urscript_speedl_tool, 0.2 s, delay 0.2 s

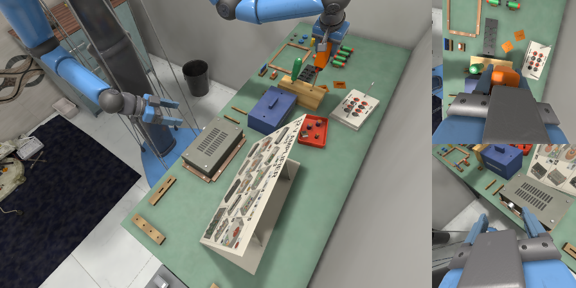R -205 624 553, 80 57 20, 24 0 -97, 76. L 344 520 720, 25 92 30, 79 -1 -62, 46. Base. Camera 780, -8 83 55, 100 9 0

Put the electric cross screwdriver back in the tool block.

speedl(in_tool([0.000, 0.000, 0.000, 0.00, 0.00, 0.00]), a=5) # right
rq_move(48) # right
speedl(in_tool([-0.018, -0.006, 0.042, 0.00, 0.00, 0.00]), a=5) # left
rq_move(156) # left
set_base([0.000, 0.000, 0.00])
